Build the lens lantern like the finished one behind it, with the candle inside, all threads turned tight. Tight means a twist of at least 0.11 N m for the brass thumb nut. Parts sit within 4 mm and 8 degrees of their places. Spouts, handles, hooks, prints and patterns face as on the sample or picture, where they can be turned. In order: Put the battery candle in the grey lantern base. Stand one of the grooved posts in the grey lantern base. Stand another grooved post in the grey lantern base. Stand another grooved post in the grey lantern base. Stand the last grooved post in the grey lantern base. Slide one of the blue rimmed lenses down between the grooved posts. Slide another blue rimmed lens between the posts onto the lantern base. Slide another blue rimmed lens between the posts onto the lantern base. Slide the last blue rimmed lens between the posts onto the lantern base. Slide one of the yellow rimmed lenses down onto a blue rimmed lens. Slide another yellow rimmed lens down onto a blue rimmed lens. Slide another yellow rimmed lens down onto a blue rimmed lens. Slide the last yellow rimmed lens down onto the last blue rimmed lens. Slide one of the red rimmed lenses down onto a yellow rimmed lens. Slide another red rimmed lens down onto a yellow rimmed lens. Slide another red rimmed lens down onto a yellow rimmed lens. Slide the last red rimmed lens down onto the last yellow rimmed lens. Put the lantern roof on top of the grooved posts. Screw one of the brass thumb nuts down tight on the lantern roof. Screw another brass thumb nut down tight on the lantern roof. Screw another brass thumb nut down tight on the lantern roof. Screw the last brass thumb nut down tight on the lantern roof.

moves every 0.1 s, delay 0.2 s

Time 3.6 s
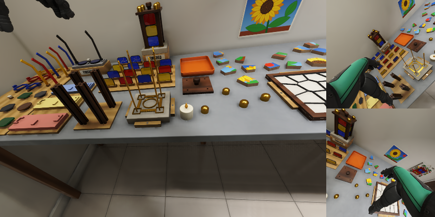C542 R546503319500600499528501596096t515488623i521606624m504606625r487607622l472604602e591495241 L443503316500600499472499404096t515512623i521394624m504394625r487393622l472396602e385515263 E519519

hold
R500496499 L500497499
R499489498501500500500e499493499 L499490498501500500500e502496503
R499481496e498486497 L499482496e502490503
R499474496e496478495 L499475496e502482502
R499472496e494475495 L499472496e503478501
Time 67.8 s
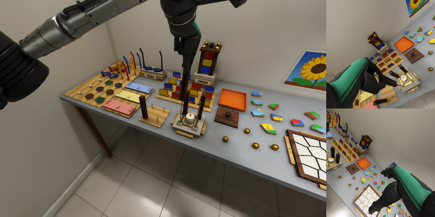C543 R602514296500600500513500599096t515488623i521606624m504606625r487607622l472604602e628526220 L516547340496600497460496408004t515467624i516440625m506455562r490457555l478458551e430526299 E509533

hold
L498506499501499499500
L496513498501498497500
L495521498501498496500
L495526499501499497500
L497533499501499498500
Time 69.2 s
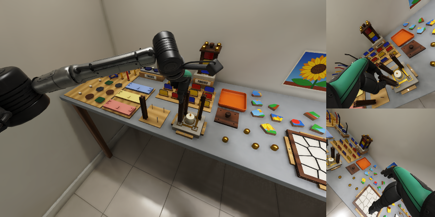C543 R602514296500600500513500599096t515488623i521606624m504606625r487607622l472604602e628526220 L515579340501600500463500407004t515467624i516440625m506455562r490457555l478458551e422542297 E509533

hold
hold
hold
hold
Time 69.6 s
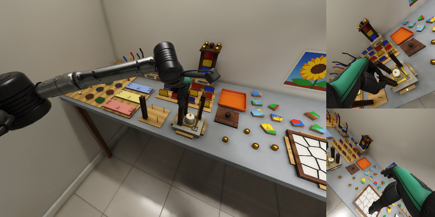C543 R602514296500600500513500599096t515488623i521606624m504606625r487607622l472604602e628526220 L515580340501600500463500407004t515467624i516440625m506455562r490457555l478458551e422543297 E509533

Lt502491497i502509497
Lt500501500i500501500
Li500499500
Lt500501500i500498500
Lt500501500i500498500
Lt500502500i500498500
Lt500508500i499492500m500501504r500502504l500501503
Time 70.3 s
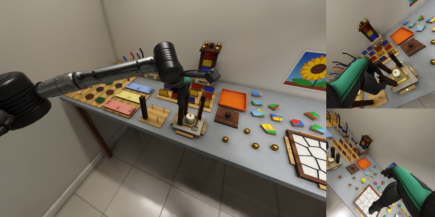C543 R602514296500600500513500599096t515488623i521606624m504606625r487607622l472604602e628526220 L515580340501600500463500407008t515469624i516438625m506455562r490457555l478458551e422543297 E509533

Lt500509500i499491500
Lm500501509r500502507l501502506
Lm500501507r500500504l501501503
Li500499500m500500506r500500504
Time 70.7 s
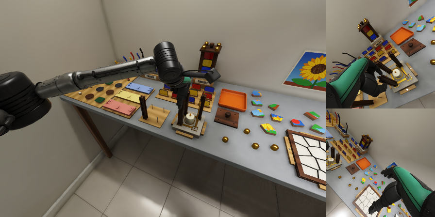C543 R602514296500600500513500599096t515488623i521606624m504606625r487607622l472604602e628526220 L515580340501600500463500407020t515478624i515429625m506457567r490459560l478460554e422543297 E509533

Ll500500502
Lm500499502r500500502
Lr500500502
L500493500l500500502
L500481500r500501501
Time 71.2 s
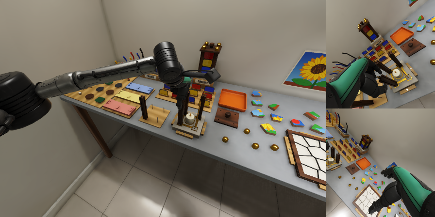C543 R602514296500600500513500599096t515488623i521606624m504606625r487607622l472604602e628526220 L515580340501600500463500407022t515479624i515428625m507456574r490459565l478460558e422543297 E509533

L498473501r500501501l501500501
L494475501
L483485506e487491496
L467497511
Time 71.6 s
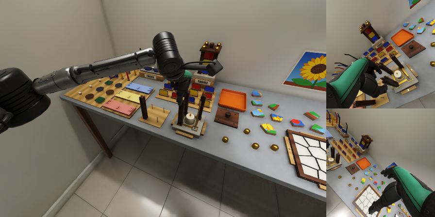C543 R602514296500600500513500599096t515488623i521606624m504606625r487607622l472604602e628526220 L514572340501600500463500407022t515479624i515428625m507456574r490460566l479460559e422540297 E509533

L451505517500501500500
L441508521
L438508522500501501500
L440508521500501501500e463502475
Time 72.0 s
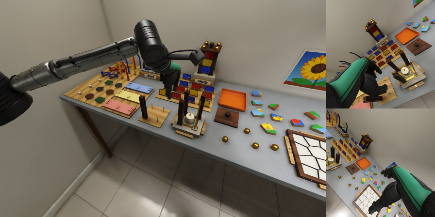C543 R602514296500600500513500599096t515488623i521606624m504606625r487607622l472604602e628526220 L499572345501600500462500407022t515479624i515428625m507456574r490460566l479460559e408540291 E509533

L451510516e472501479
L467513511
L484513506
L494507502
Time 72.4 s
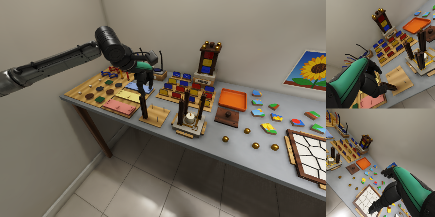C543 R602514296500600500513500599096t515488623i521606624m504606625r487607622l472604602e628526220 L478575352501600500461500408022t515479624i515428625m507456574r490460566l479460559e397541282 E509533

hold
hold
hold
hold
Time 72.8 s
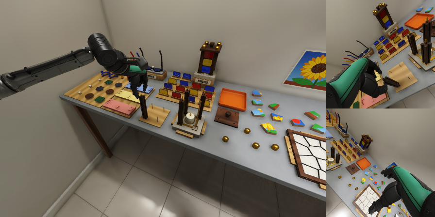C543 R602514296500600500513500599096t515488623i521606624m504606625r487607622l472604602e628526220 L475578353500600500461500408022t515479624i515428625m507456574r490460566l479460559e396542281 E509533

L500506500500501500500t500495500i500505500
L500513500t500489500i500511500
L500517499t500489500i500512500
L500514499i500506500
L500509499t501496499i501506498r500500499
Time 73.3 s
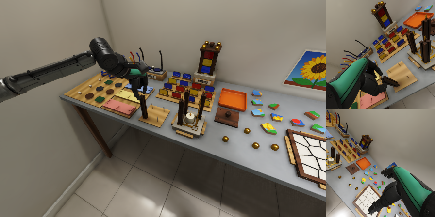C543 R602514296500600500513500599096t515488623i521606624m504606625r487607622l472604602e628526220 L475583353500600500460500408007t515469624i515438626m507456574r490460566l479460559e396543281 E509533

L500503500t501489497i502512496m500500497r500500497l500500498
Lt502482494i503518493
Lt502482494m500500497r500500497l501500497
Lt502481493i503518493m500500497r500500497
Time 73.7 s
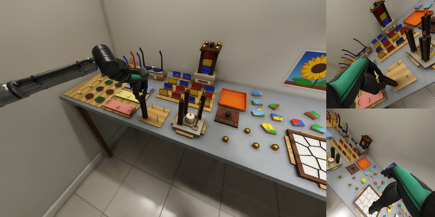C543 R602514296500600500513500599096t515488623i521606624m504606625r487607622l472604602e628526220 L475584353500600500460500408004t515467624i516440625m507456571r490460564l479460557e396544281 E509533

L500498500m500500497r500500497l501500498
L500488500t502482494m500500497r500500497l500500498
L500475500m500500497r500500497l500500498
L500462500
L500454500m500500497r500499497l500499498e505483505
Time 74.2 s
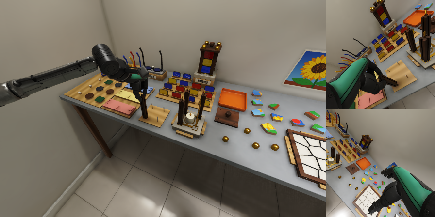C543 R602514296500600500513500599096t515488623i521606624m504606625r487607622l472604602e628526220 L475580353500600500460500408004t515467624i516440625m507456567r490460560l479460554e396543281 E509533

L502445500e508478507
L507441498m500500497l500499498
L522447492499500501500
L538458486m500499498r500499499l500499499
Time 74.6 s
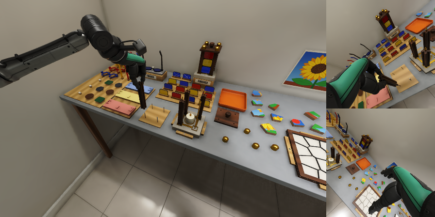C543 R602514296500600500513500599096t515488623i521606624m504606625r487607622l472604602e628526220 L475563353501600500460500408004t515467624i516440625m507456565r490459557l479459552e399536284 E509533

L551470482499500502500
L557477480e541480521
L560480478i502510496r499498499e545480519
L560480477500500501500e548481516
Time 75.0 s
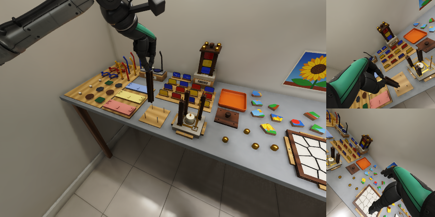C543 R602514296500600500513500599096t515488623i521606624m504606625r487607622l472604602e628526220 L491547347499600498460498408000t516459622i517449622m507455562r490458556l478458551e412529292 E509533

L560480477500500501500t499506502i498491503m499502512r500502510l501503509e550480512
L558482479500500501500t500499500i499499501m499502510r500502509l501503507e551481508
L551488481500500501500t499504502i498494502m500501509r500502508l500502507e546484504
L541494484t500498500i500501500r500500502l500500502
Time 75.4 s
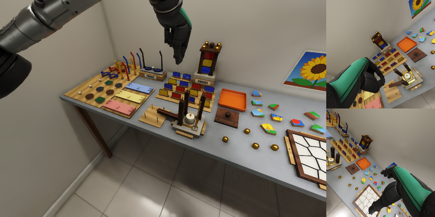C543 R602514296500600500513500599096t515488623i521606624m504606625r487607622l472604602e628526220 L518538338497600498460497408000t515461623i516445624m506457571r490460563l479461557e432520298 E509533

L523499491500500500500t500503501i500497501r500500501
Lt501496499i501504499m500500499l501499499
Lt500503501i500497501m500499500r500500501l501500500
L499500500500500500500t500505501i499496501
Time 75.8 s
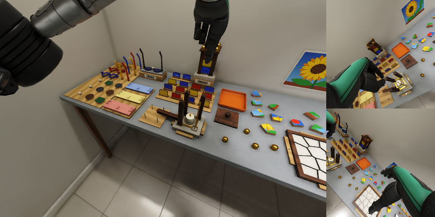C543 R602514296500600500513500599096t515488623i521606624m504606625r487607622l472604602e628526220 L530537334495600498460496408000t515461623i517444625m507457574r490460565l479461559e442518299 E509533

L497506502t499511501i498489501l500500501
L493514505500501500500t500515500i499486500
L484526512500503499500
L477537517500504499500t500507500
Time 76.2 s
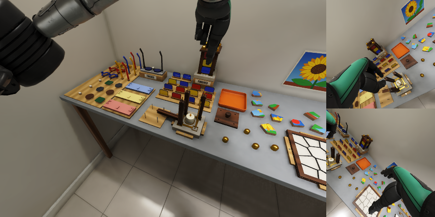C543 R602514296500600500513500599096t515488623i521606624m504606625r487607622l472604602e628526220 L528540335495600498460496409010t515471624i515435625m507456574r490460566l479461560e441519299 E509533

L473545520500504499500
L472548520501504499500
L472548521501504499500e468525495
L471549520500505499500e470523493
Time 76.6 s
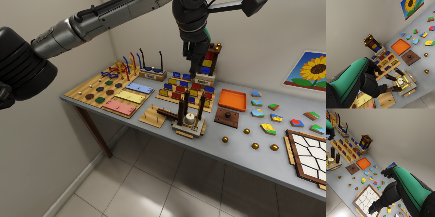C543 R602514296500600500513500599096t515488623i521606624m504606625r487607622l472604602e628526220 L519556342497600498455497411021t515478624i515429625m507456574r490460566l479461560e429530299 E509533

L471549520500505499500
L471550521501504499500
L471549522501504499500
L471548521500504499500
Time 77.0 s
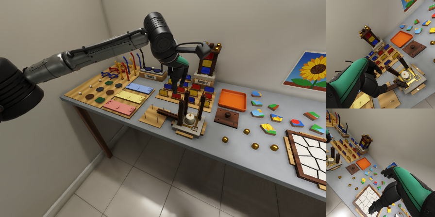C543 R602514296500600500513500599096t515488623i521606624m504606625r487607622l472604602e628526220 L507576351498600499449498414021t515478624i515429625m507456574r490460566l479461560e418540296 E509533

L472547520500504499500
L473546519501504499500e486515491
L477539516501503499500
L483528512501502499500
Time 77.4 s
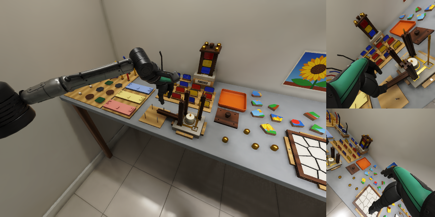C543 R602514296500600500513500599096t515488623i521606624m504606625r487607622l472604602e628526220 L496596359499600499444499417021t515478624i515429625m507456574r490460566l479461560e411549291 E509533

L491515507
L496506503500501500500
hold
hold
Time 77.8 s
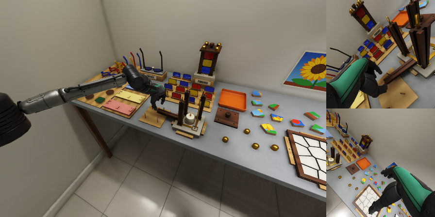C543 R602514296500600500513500599096t515488623i521606624m504606625r487607622l472604602e628526220 L491604362500600500442500418021t515478624i515429625m507456574r490460566l479461560e410551290 E509533

hold
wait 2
L502505499
L503511499
L502515499
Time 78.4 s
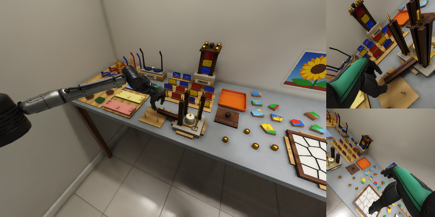C543 R602514296500600500513500599096t515488623i521606624m504606625r487607622l472604602e628526220 L491604362500600500442500418021t515478624i515429625m507456574r490460566l479461560e410551290 E509533

L501514500
L500512499
L500511499
hold
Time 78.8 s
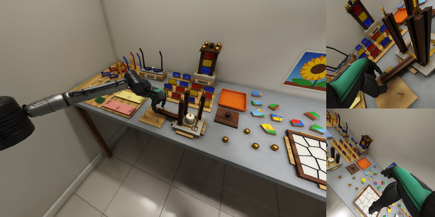C543 R602514296500600500513500599096t515488623i521606624m504606625r487607622l472604602e628526220 L492609362500600500442500418021t515478624i515429625m507456574r490460566l479461560e411554290 E509533

L500502500
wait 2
Lt500495500i500504500
hold
Lt500495500
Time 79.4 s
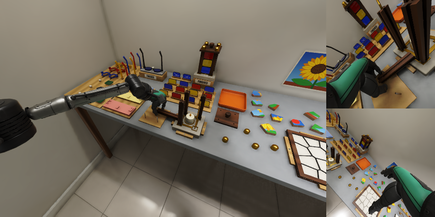C543 R602514296500600500513500599096t515488623i521606624m504606625r487607622l472604602e628526220 L492612362500600500442500418021t515478624i515429625m507456574r490460566l479461560e411554290 E509533

Lt500496500i500504500
Lt500497500
Lt500497500i500504500
Lt500497500i500504500
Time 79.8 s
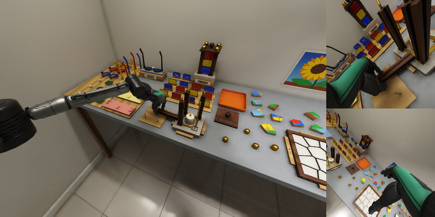C543 R602514296500600500513500599096t515488623i521606624m504606625r487607622l472604602e628526220 L492612362500600500442500418012t515472624i516434625m507456574r490460566l479461560e411554290 E509533

Lt500497500i500504500
Lt500497500i500504500
L500500500t500496500i500501500
Lt500497499i500503499r500500499l500500499
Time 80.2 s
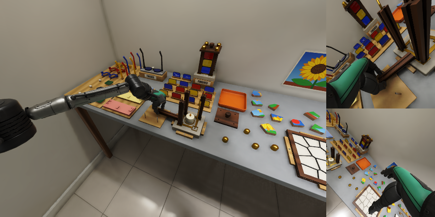C543 R602514296500600500513500599096t515488623i521606624m504606625r487607622l472604602e628526220 L492612362500600500442500418007t515469624i515438626m507456574r490460566l479461560e411554290 E509533

Li500504499m500500497r500500497l500500497
Lt500496499i501506499
Lm500500497r500500497l501500497
Lm500500497r500499498l501499498
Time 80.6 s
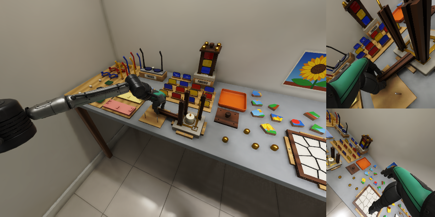C543 R602514296500600500513500599096t515488623i521606624m504606625r487607622l472604602e628526220 L492612362500600500442500418006t515468624i516439626m507456571r490460564l478461557e411555290 E509533

Lt500495499r500499498
hold
hold
hold
hold
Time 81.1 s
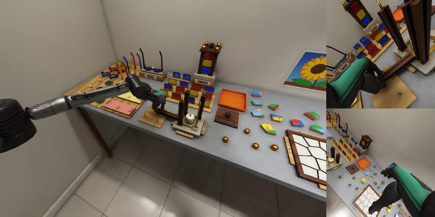C543 R602514296500600500513500599096t515488623i521606624m504606625r487607622l472604602e628526220 L492612362500600500442500418006t515468624i516439626m507456569r490459561l479460556e411554290 E509533

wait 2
L500493500t500496499i500504499
L499486500t500497499i500503499
L499480500500499500500m500501500
L499481498499498499500m500501501r500500501
L499481496496497495500i500502499l500500501
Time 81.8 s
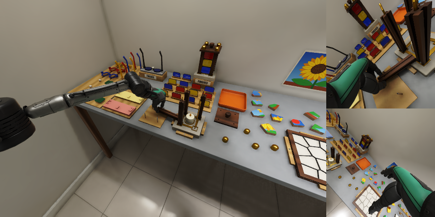C543 R602514296500600500513500599096t515488623i521606624m504606625r487607622l472604602e628526220 L491607362500600500443500418006t515468624i515439626m507456569r490459561l479460556e410553290 E509533

L498482496494496491500t501498499
L498482495492495488500t501498500m499500501l500501501
L498483494491494486500r500500501e489497494
L499483493491494486500
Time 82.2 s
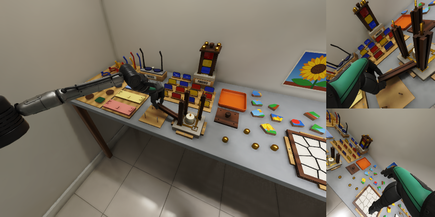C543 R602514296500600500513500599096t515488623i521606624m504606625r487607622l472604602e628526220 L491600360511599493447500415006t515468624i515439625m507457570r490459562l479460556e407552288 E509533

L501483493491495486500m500500501
L502484493492495485500
L503486493492495485500
L505487493492496485500
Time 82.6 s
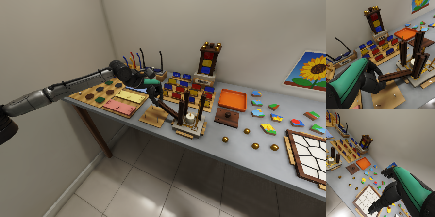C543 R602514296500600500513500599096t515488623i521606624m504606625r487607622l472604602e628526220 L492593357532593483454500411006t515469625i515439625m506457571r490459563l479461557e403552286 E509533

L506486493492497485500
L508488494492498484500
L508489495493499486500
L505493497495499491500
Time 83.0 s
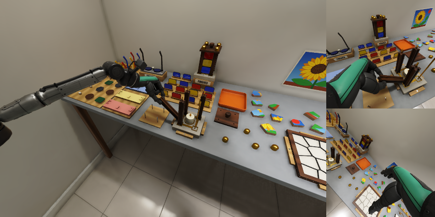C543 R602514296500600500513500599096t515488623i521606624m504606625r487607622l472604602e628526220 L496587354552582476458500409006t515469625i515439625m506457571r490459563l479461557e401554283 E509533

L502497499498500496500
hold
hold
hold
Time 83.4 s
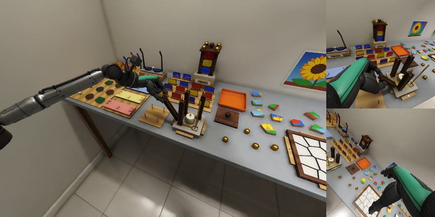C543 R602514296500600500513500599096t515488623i521606624m504606625r487607622l472604602e628526220 L497585353559576473458500409006t515469625i515439625m506457571r490459563l479461557e400555282 E509533

Lt500492498i501506499
Lt501486495i502513496m500500498r500500499l500499499
Lt502479493i504519493m500500497r500500497l500499498
Li503520493m500500497l501499498
Lt502481493i503520492m500500497r500500497l501499498
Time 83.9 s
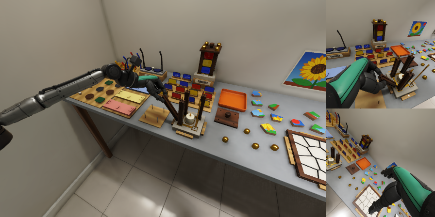C543 R602514296500600500513500599096t515488623i521606624m504606625r487607622l472604602e628526220 L497585353558576473458500409004t515466624i516440625m506457570r490459562l478460556e400555282 E509533

Lm500500497r500500497l500499498
Lm500500497l500500498
Lm500500497r500499497l500500498
hold
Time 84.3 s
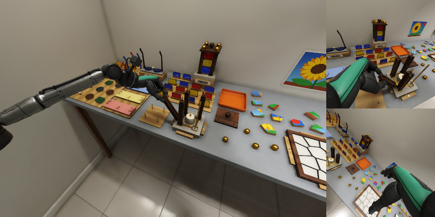C543 R602514296500600500513500599096t515488623i521606624m504606625r487607622l472604602e628526220 L497585353558576473458500409003t515466624i517440625m506456565r490459558l479459553e400555282 E509533

L498497501
L495492505m500499499r499499499l500499499
L495483506502500503500
L500474503505499509500
L508462496508499517500e507470512
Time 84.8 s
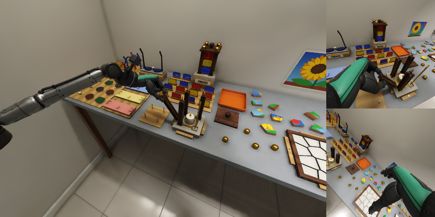C543 R602514296500600500513500599096t515488623i521606624m504606625r487607622l472604602e628526220 L496583354558577473458500409004t515466624i517440625m506456564r490458556l478458551e401554283 E509533

L515453491512498525500
L519446488514497529500
L520445488514497529500
L519444488511498524500
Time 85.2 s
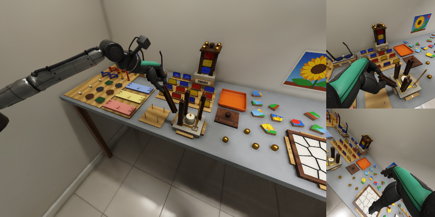C543 R602514296500600500513500599096t515488623i521606624m504606625r487607622l472604602e628526220 L499569353536592485460500408004t515466624i517440625m506455563r490458556l478458551e406541289 E509533

L516444488507499516500e532461512
L517448487503499509500e528465507
L523456484e527471505
L532470479500500502500
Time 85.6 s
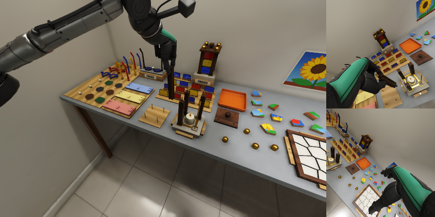C543 R602514296500600500513500599096t515488623i521606624m504606625r487607622l472604602e628526220 L505546349508600498463501407004t515466624i517440625m506455563r490458556l478458551e418525295 E509533

L542486474499500502500t503481493i502519493m500499499r500499500
L546497473499500502500
L545503474499500502500
L534508479499501502500
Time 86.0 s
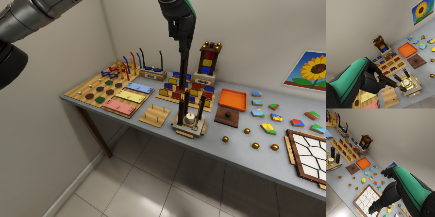C543 R602514296500600500513500599096t515488623i521606624m504606625r487607622l472604602e628526220 L519536340504600497463499407004t516466624i516440625m506455563r490457556l478458551e432518297 E509533

L520514487e515498501
L508515495e503503501
L502509499e501503501
Le500503501
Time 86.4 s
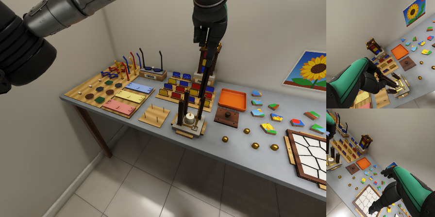C543 R602514296500600500513500599096t515488623i521606624m504606625r487607622l472604602e628526220 L531541333502600496462497407004t516466624i515440626m506455562r490457556l478458551e440518298 E509533

L500499500
L500500499
hold
hold
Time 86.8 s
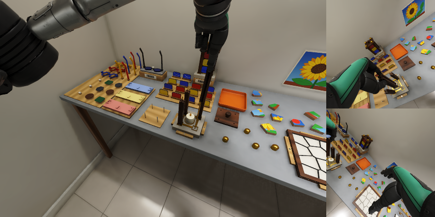C543 R602514296500600500513500599096t515488623i521606624m504606625r487607622l472604602e628526220 L531542333502600496462497407004t516466624i515440626m506455562r490457556l478458551e440518298 E509533

hold
L499501500502502500500
L498502500504504500500
L498502500504504500500
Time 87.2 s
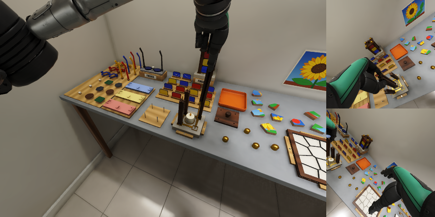C543 R602514296500600500513500599096t515488623i521606624m504606625r487607622l472604602e628526220 L531542333502600497462498408004t516466624i515440626m506455562r490457556l478458551e439518298 E509533

hold
hold
hold
hold
